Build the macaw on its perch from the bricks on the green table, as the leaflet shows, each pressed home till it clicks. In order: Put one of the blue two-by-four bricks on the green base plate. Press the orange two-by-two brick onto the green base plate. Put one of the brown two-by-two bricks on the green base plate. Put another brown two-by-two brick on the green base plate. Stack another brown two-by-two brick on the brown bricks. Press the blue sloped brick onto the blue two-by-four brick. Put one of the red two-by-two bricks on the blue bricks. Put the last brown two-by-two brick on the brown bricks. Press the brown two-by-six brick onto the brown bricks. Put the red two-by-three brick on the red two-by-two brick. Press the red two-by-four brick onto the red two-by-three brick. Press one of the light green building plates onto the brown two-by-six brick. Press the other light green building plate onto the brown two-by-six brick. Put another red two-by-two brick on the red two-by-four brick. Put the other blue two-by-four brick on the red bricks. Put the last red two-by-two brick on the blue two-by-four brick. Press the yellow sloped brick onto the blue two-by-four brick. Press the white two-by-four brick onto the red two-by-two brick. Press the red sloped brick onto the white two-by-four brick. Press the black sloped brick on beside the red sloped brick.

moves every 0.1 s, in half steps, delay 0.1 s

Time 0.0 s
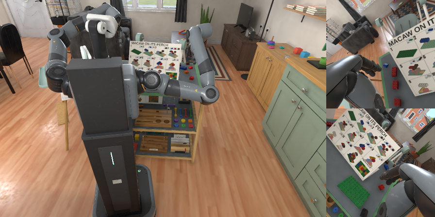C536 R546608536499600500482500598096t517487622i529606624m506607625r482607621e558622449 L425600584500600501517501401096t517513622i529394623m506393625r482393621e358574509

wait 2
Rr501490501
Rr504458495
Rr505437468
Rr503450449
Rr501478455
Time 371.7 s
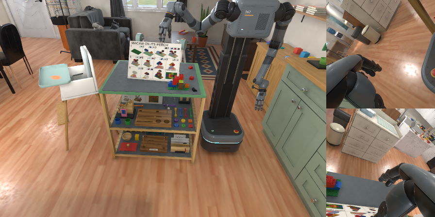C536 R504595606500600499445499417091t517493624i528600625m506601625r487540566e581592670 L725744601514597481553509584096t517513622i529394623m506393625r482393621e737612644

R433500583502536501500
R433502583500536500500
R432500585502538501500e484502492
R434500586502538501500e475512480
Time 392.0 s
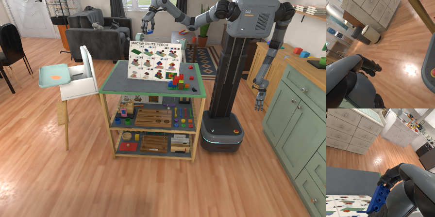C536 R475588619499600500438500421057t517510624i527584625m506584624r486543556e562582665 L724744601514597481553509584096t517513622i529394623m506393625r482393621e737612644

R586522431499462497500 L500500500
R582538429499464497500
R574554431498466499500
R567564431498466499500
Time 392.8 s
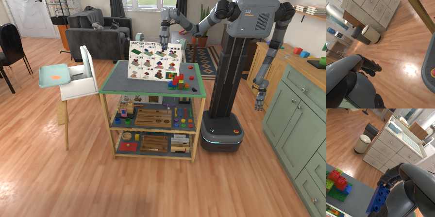C536 R507609590500600501484501401057t517510624i527584625m506584624r486543556e573595662 L724744601514597481553509584096t517513622i529394623m506393625r482393621e737612644

R558588435498484499500
R557590436500490500500
R555588438e528520494
R551580445
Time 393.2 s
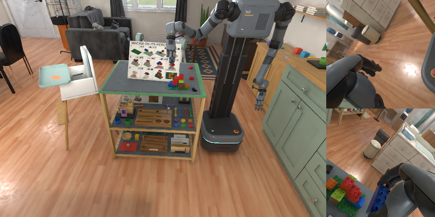C536 R520629575500600500495500400057t517510624i527584625m506584624r486543556e580602659 L724744601514597481553509584096t517513622i529394623m506393625r482393621e737612644

R543568454
R533554462
R523536474
R514522485
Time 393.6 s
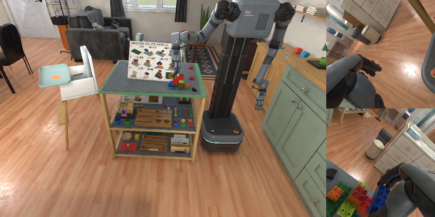C536 R528642566500600500495500400057t517511624i527584625m506584624r486543556e585606656 L725744601514597481553509584096t517513622i529394623m506393625r482393621e737612644

R506510494
hold
hold
R497506501
R494512501500498500500
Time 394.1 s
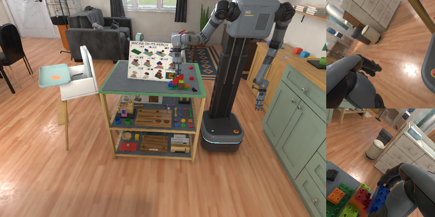C536 R530644565500600500495500400057t517510624i527584625m506584624r486543556e586607655 L724744601514597481553509584096t517513622i529394623m506393625r482393621e737612644

R497516501
R500520500
R502522501
R503518499
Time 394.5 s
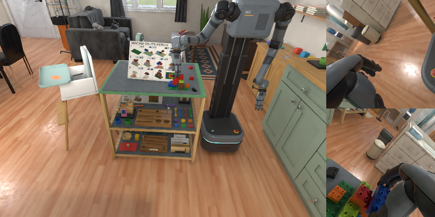C536 R529648565500600500496500400057t517510624i527584625m506584624r486543556e586607655 L724744601514597481553509584096t517513622i529394623m506393625r482393621e737612644

R503514502
R504510505
R503504507
R502502504
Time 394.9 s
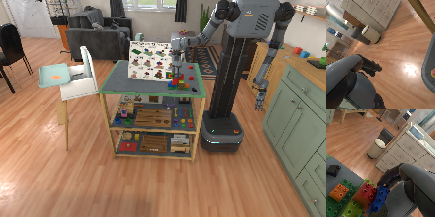C536 R530651565500600500496500400057t517510624i527584625m506584624r486543556e587608655 L724744601514597481553509584096t517513622i529394623m506393625r482393621e737612644

R501504498
R501506491
R500504488
R500502488
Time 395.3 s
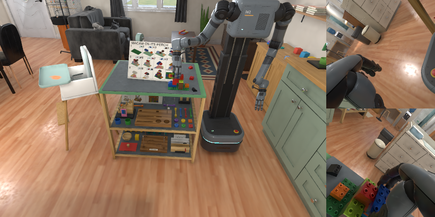C536 R530651565500600500496500400057t517510624i527584625m506584624r486543556e587608655 L725744602514597481553509584096t517513622i529394623m506393625r482393621e737612644

R500500493
R501500498
R499502502
R499506502
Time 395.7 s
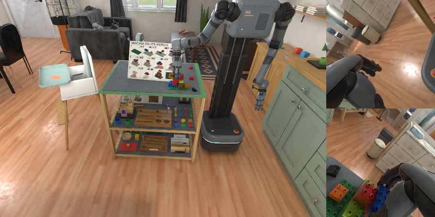C536 R530651564500600500496500400057t517510623i527584625m506584624r486543556e587608655 L724744601514597481553509584096t517513622i529394623m506393625r482393621e737612644

R499510502
R499514502
R498516499
R498516499
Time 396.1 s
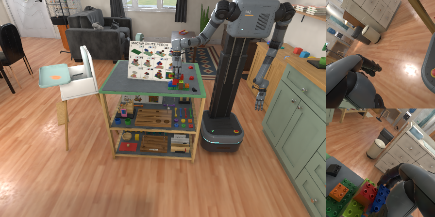C536 R530652565500600500496500400057t517510623i527584624m506584624r486543556e587608655 L725744602514597481553509584096t517513622i529394623m506393625r482393621e737612644

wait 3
R498514499
R500516500
R500518500500500496500
R497518501501500491500
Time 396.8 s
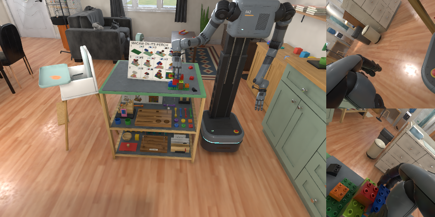C536 R530652565499600500496500400057t517510623i527583624m506584624r486543556e587608655 L725744602514597481553509584096t517513622i529394623m506393625r482393621e737612644

R496518500501500491500
R500518500501500503500
R503518499500500514500e515494514
R502518501500500507500e499488516
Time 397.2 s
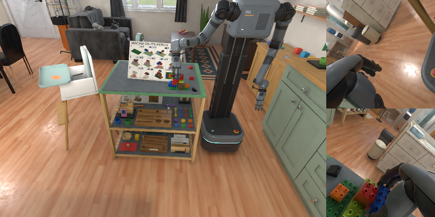C536 R530652565501600499496500400057t517509623i527583624m506583624r486543556e587608655 L725745602514597481553509584096t517513622i529394623m506393625r482393621e737612644

R497516501501500494500e484488511
R497508501e483492504
R497500501500500496500
hold
